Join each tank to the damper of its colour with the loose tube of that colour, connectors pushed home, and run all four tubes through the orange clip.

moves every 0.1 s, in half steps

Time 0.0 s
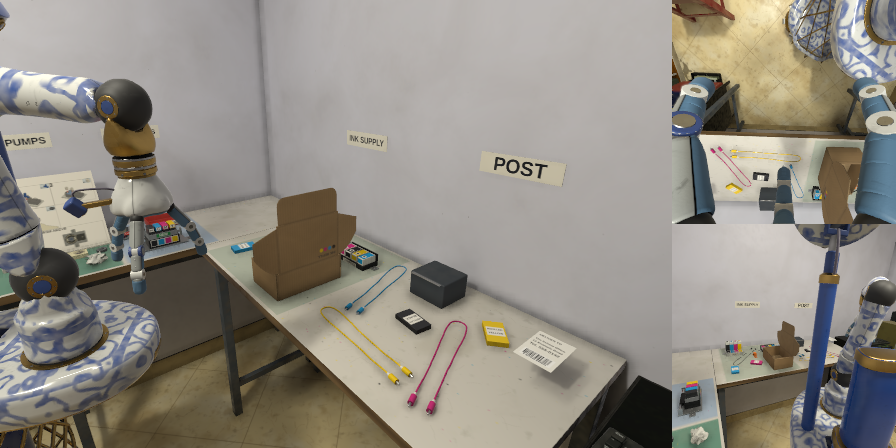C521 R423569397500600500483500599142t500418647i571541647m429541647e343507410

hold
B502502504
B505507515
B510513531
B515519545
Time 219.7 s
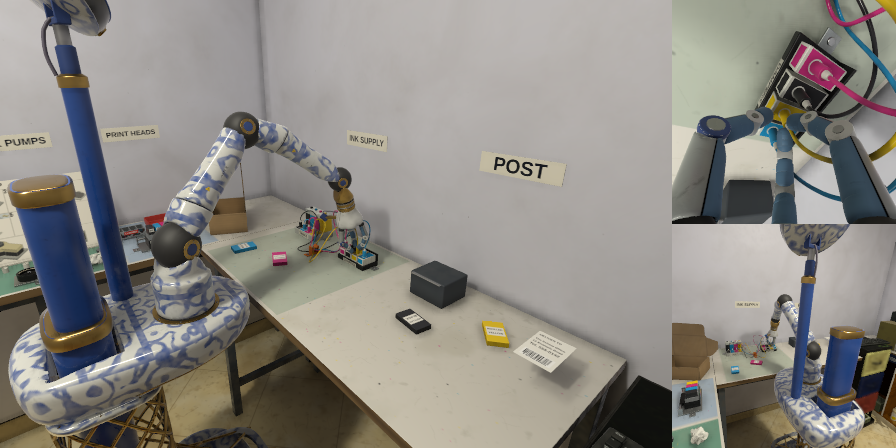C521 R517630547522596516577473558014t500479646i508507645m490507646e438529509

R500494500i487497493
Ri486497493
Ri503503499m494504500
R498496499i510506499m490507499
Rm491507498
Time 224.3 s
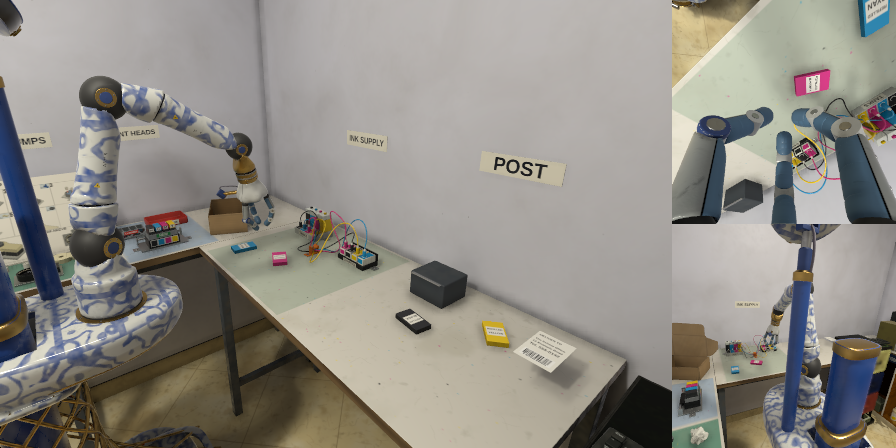C521 R441602529513597520547476585022t500479646i516509646m485509646e370508478

hold
R488480519500498500500i503502500m497502500
R475458539500494500500t500494500i508505500m492504500
R462446559500488500500t500490500i511506500m489506500
R453444573499484502500
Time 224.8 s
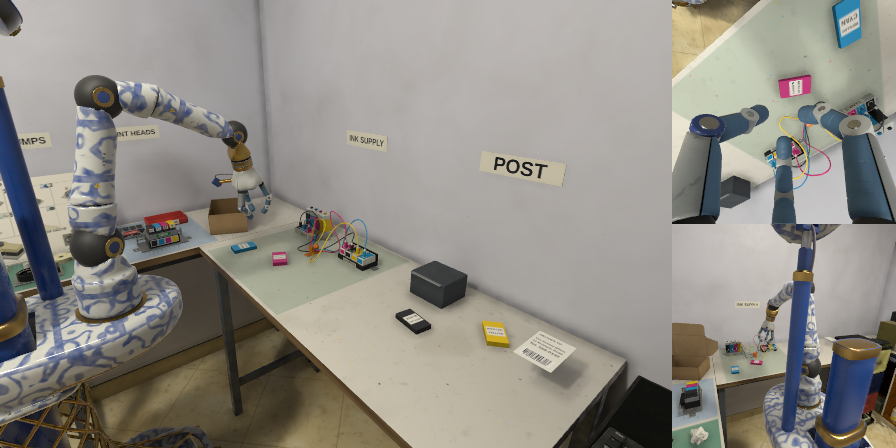C521 R436593539511597521541477588039t500471647i523513646m477513646e368507477

R444456585499480502500
R439474594499476502500t500499500
R436490598499474502500
R437498600500474500500
R435500599500474500500
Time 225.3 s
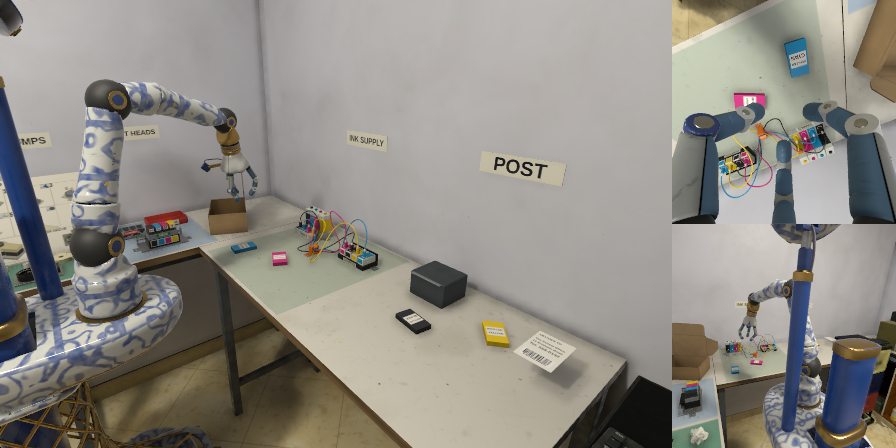C521 R419588565506598521521479595046t500469647i527515646m473515646e367509487

R435500599499474502500
R437500600499472502500
R435500599502472501500e494530566
R436504598502474501500
R436510598500474500500
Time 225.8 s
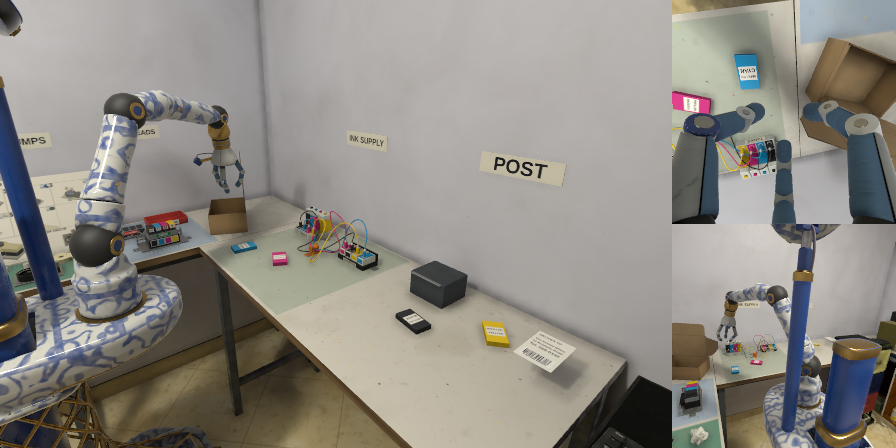C521 R402589592500598520496480598046t500469647i527515646m473515646e367517504

R441532591500474500500
R447556581502476501500
R457578568502478501500
R468592557502480501500
R478588551502484501500
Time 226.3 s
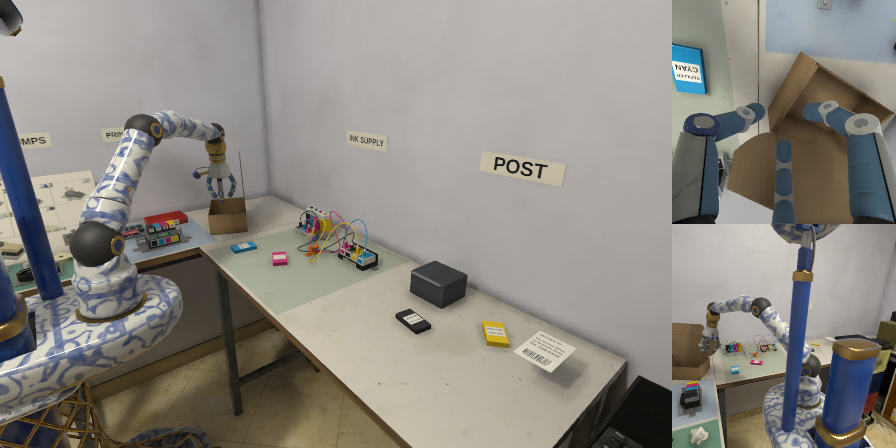C521 R390607611496598518476481595046t500469647i527515646m473515646e367531522

R486576550500488500500
R496554548
R505532542
R506512525
hold
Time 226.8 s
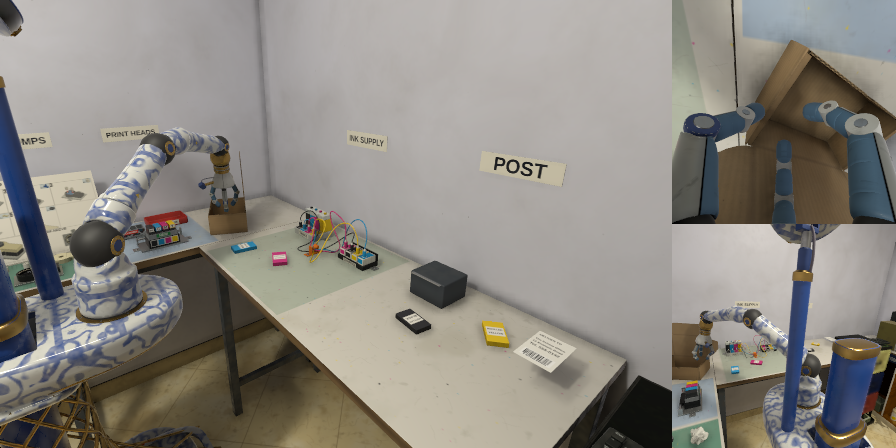C521 R389618622495598518472482594046t500469647i527515646m473515646e370546533

R500498500502500501500
hold
R503504500
R506522499500498500500
R507544501503494500500
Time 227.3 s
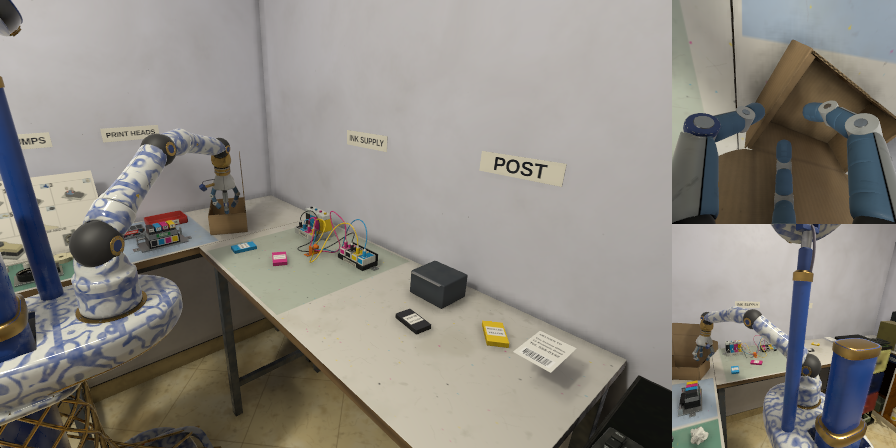C521 R390621622494598518471481594046t500469647i527515646m473515646e370546533

R507560501
R503564500
R500562500
R500556500
R501546498e496518512
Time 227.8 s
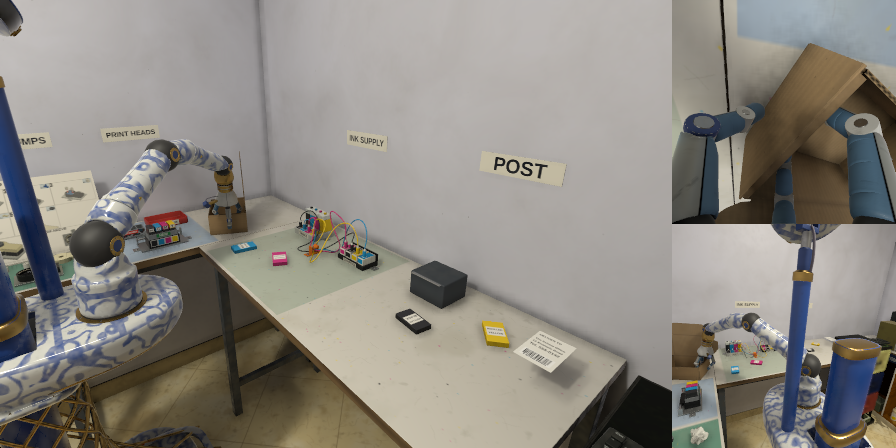C521 R391638622494598519470480593046t500469647i527515646m473515646e371552536

R500534500500500500500
R500518500
R500504500
hold
hold
Rt500505500i497498500m504498500
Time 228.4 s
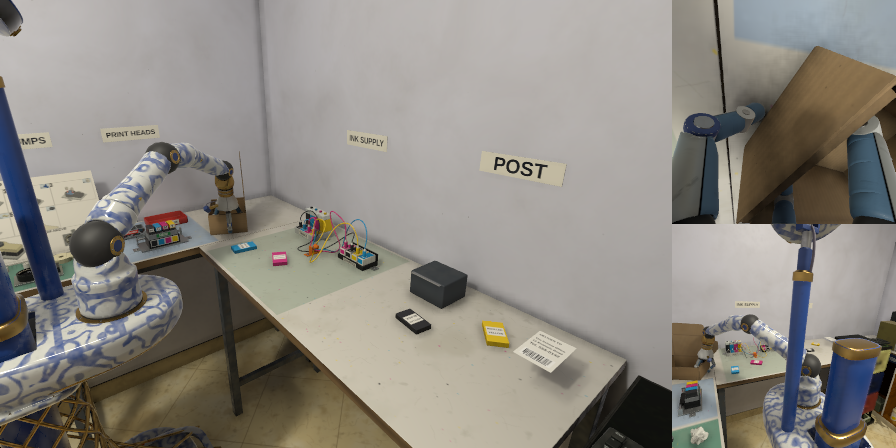C521 R390641622494598519470480593045t500469647i527515646m473515646e371553536

hold
Rt500505500i497498500m504498500
Rt500505500i497498500m504498500
Rt500505500i497498500m504498500
Rt500505500i496498500m504498500
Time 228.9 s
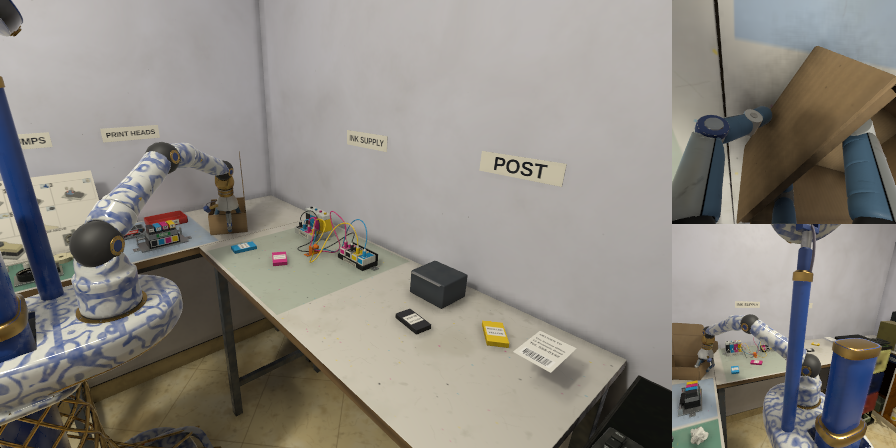C521 R390641622494598519470480593031t500478647i522512646m479512646e371553536

Rt500505500m504498500
Rt500505500i496498500m504498500
Rt500499500m504497500
Ri497498500m504497500
Ri496498500m504497500
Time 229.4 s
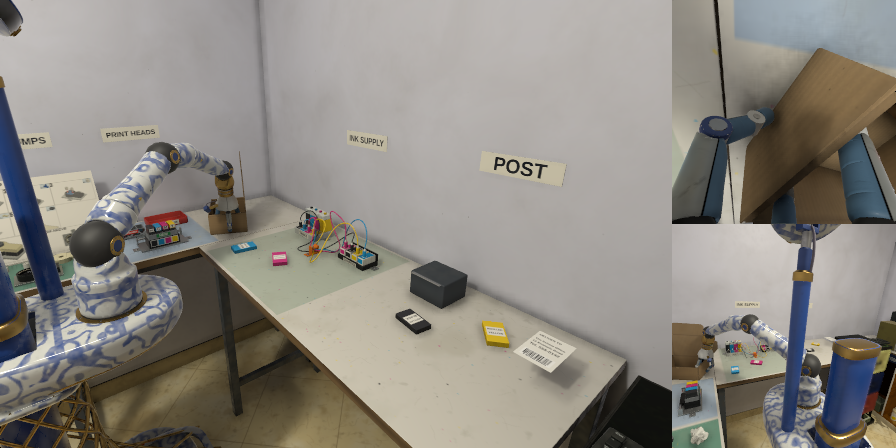C521 R390641622494598519470480593023t500479647i517510646m485509646e371553536

Rm504498500
Ri496498500m504498500
Ri496498500m504498500
Ri496498500m504497500
Ri496498500m504497500
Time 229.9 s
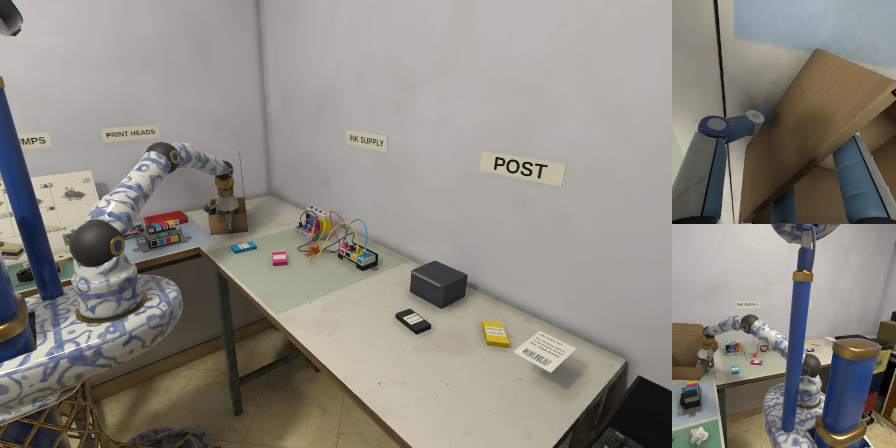C521 R390641622494598519470480593015t500479647i512507646m490506647e371553536

Ri496498500m505497500
Ri496497500m505497500
Ri496497500m505497500
Ri496497500m501499499
Ri495497500
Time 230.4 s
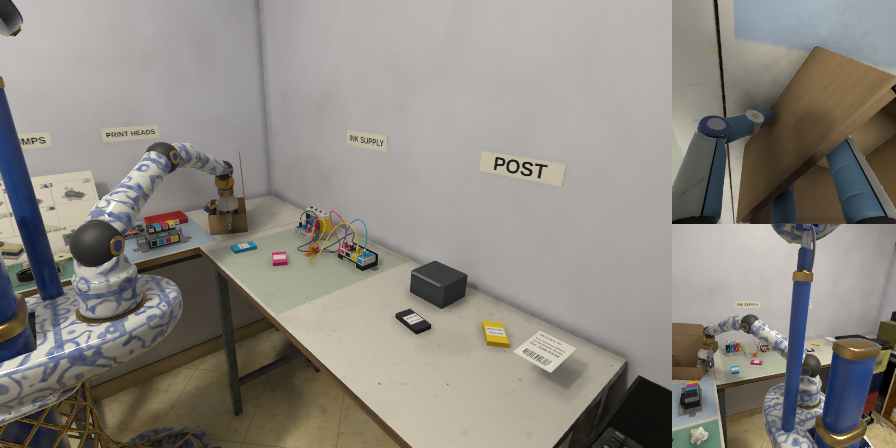C521 R390641622494598519470480593009t500478647i508504647m494503647e371553536

Rt500503499i496498498m505497497
Rt500507497i492496494m511494494
Rt500511496i488493491m516492491
Rt500511496i487493491m516492490
Rt500510496
Ri486493491
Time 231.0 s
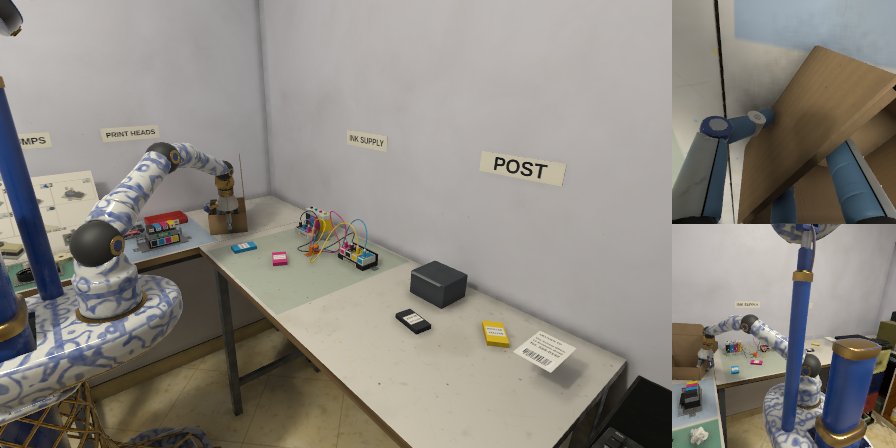C521 R390641622494598519470480593005t500481646i507503646m496502646e371553536

hold
hold
R500488500
R500474500
R500464500498500499500
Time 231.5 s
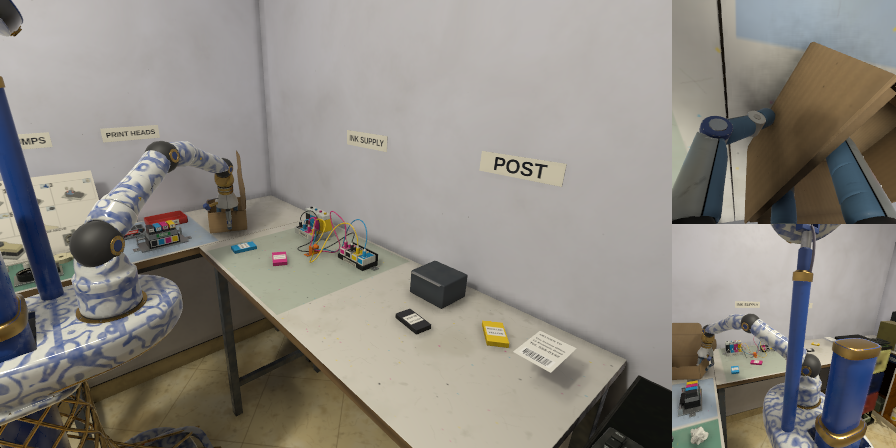C521 R390637622494598519470481593005t500481646i507503646m496502646e371552536

R500460500
R500458500
R501456498
R500456500
R500458500502500501500
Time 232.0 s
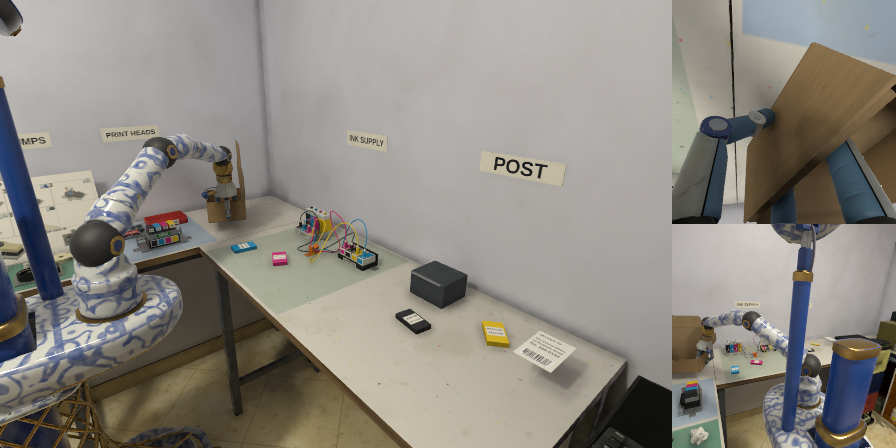C521 R390626622495598518470481593005t500481646i507503646m496502646e370549534

R500462500
R500466500
R500480500
hold
hold
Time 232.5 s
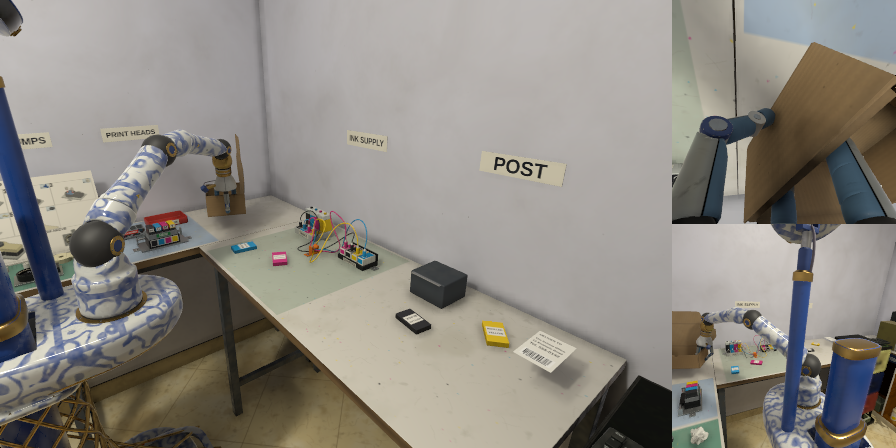C521 R390621622494598518470481593005t500481646i507503646m496502646e370547533

R499498482
R498498460
R496496436
R495498422
R493498411
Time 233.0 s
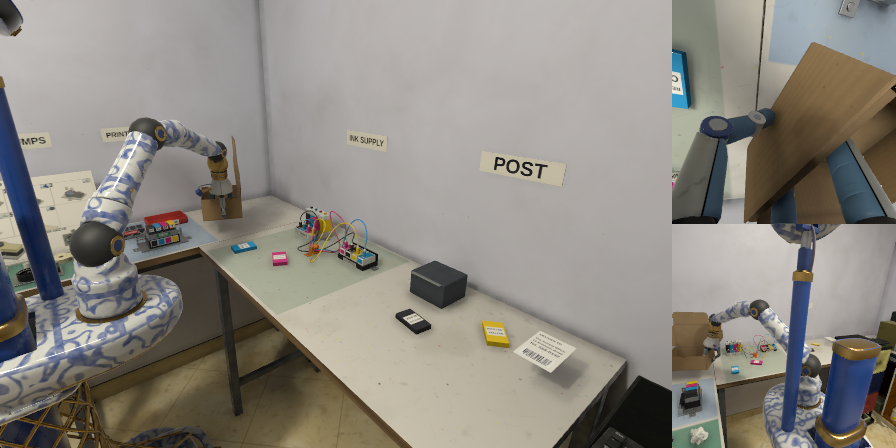C521 R389621607494598519470480593005t500481646i507503646m496502646e368534524

R495498405
R497498404500510500500
R501498402499520502500
R511500405497526500500
R521500408497532500500e483464444
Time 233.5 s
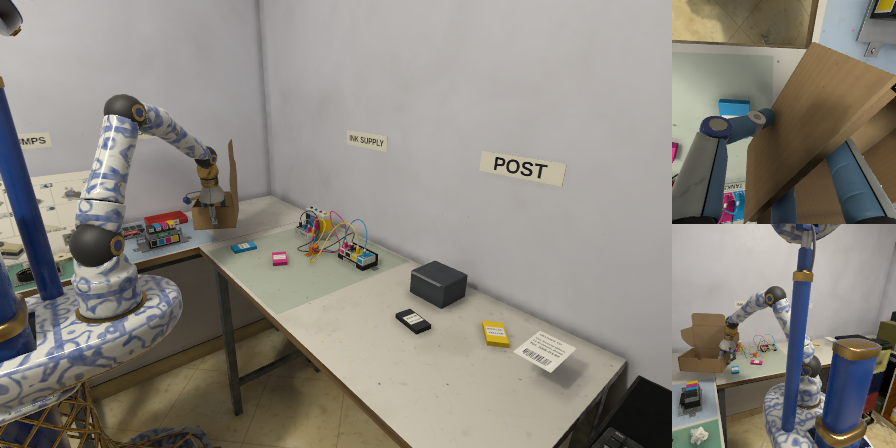C521 R391621579498598520488480597005t500481646i507503646m496502646e364516503

R532498413497536500500
R538498418499536502500
R545500423500536500500
R542500426498538499500
R540498430498538499500
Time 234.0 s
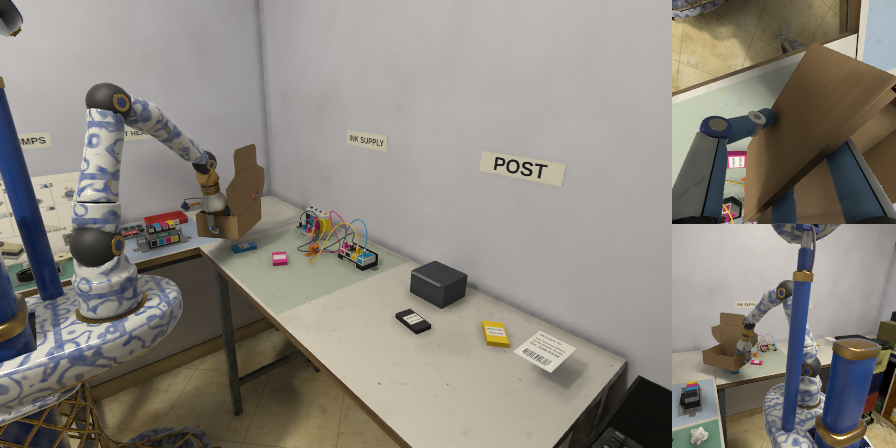C521 R401620558504598519522480596005t500481646i507503646m496502646e364510490

R540498432500536500500
R540500432500536500500
R537500433497536500500
R537500433497538500500
R540500432500538500500
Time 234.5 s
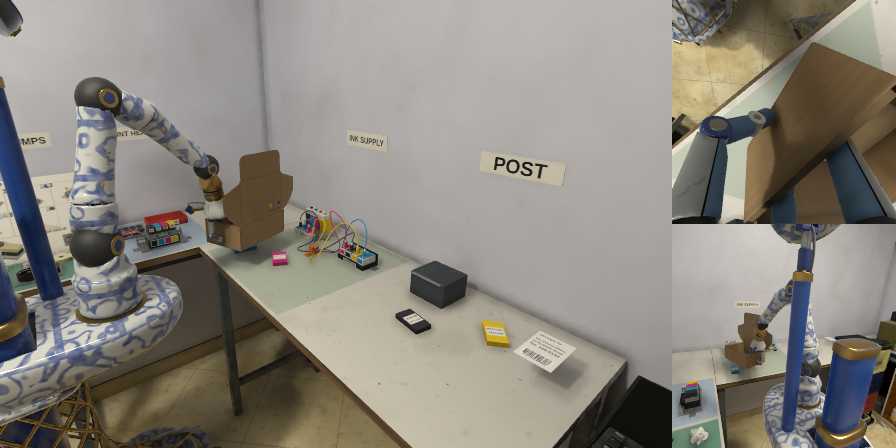C521 R411621541509598517550481584005t500481646i507503646m496502646e364508483

R540498432500536500500
R541498431498536499500
R544500430498538499500
R550500430498538499500
R559500432498536499500
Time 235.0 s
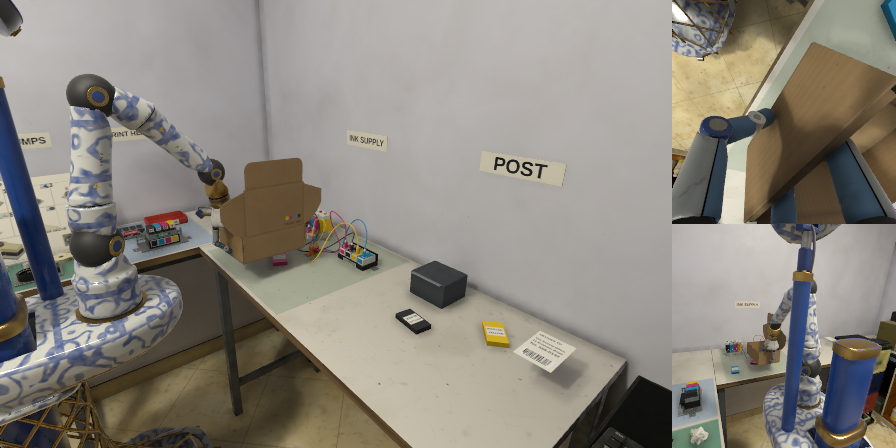C521 R423620522514598512576481562005t500481646i507503646m496502646e366507475

R566500432500534500500
R572500437501532498500
R573504443500526497500
R563520452498516499500
R548534464e531514545
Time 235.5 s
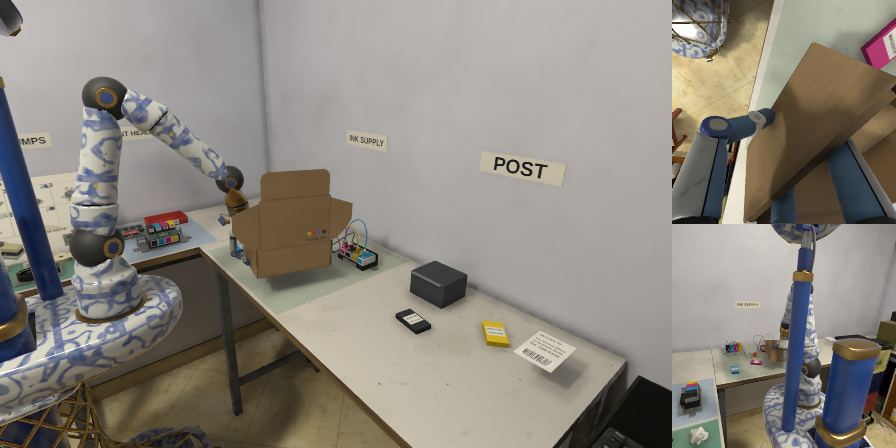C521 R440624506516598509588482544005t500481646i507503646m496502646e371508479

R530538478500502497500
R513534490
R504520495
hold
hold
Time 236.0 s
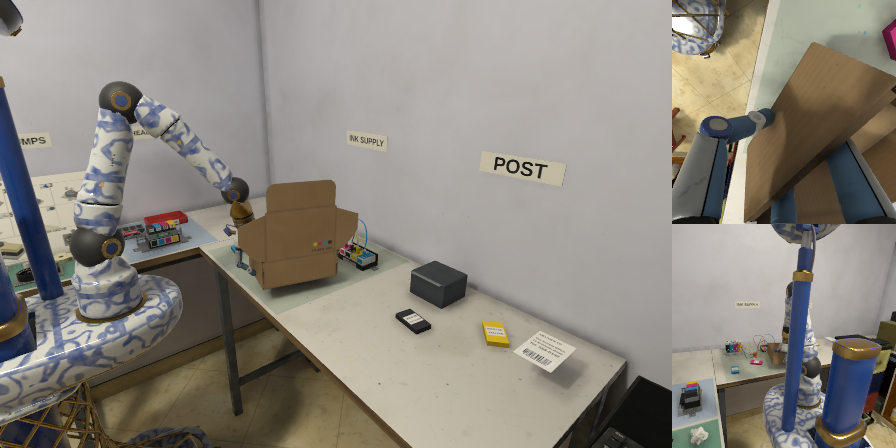C521 R443629504517598509588481543005t500481646i507503646m496502646e376510485

hold
hold
R502510497498500499500
R504524495
R504530495
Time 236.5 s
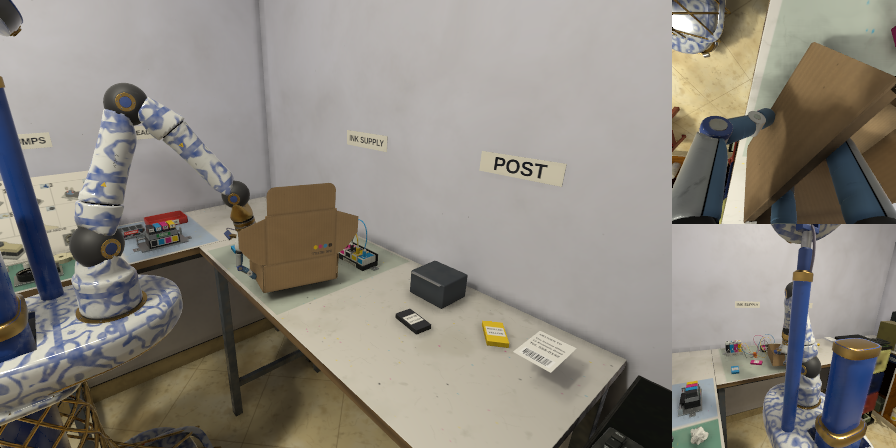C521 R444633504517598508588481543005t500481646i507503646m496502646e378511486

R502530497
R501528498
R500526500
R501520498
R500516500
